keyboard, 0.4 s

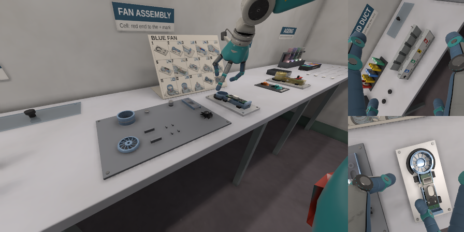R 196 126 502, -4 91 40, 87 23 -43, 42, tips 0 -28 123, 96 0 109, 0 28 123, -96 0 108. L -411 -121 -168, -14 62 77, 98 -1 19, 126, tips 0 73 123, 73 0 123, 0 -73 123, -73 0 123. Base. Head -38 32. Camera 247, 0 52 85, 100 0 0

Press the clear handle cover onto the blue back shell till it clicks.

R> a33 r1 s1 k2 e29 j15
